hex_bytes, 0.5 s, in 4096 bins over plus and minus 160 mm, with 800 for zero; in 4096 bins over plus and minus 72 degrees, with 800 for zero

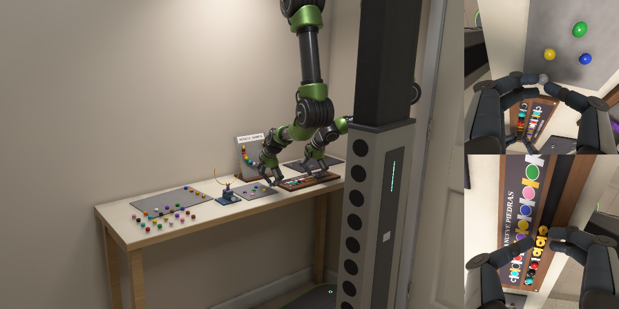R 366 659 1830, 4 100 3, 80 -1 -59, 20, tips 0 -19 129, 12 18 130, -12 18 131. L 165 658 1722, 13 99 5, -65 5 76, 5, tips 0 12 129, 12 -12 130, -12 -10 129. Base. Camera 1487, 0 29 96, 100 1 0

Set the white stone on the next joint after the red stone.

7FA8047CD800800800D738008008008008008008008008007F58027C6800800800F7C80081981A8008008008007F180C800800800
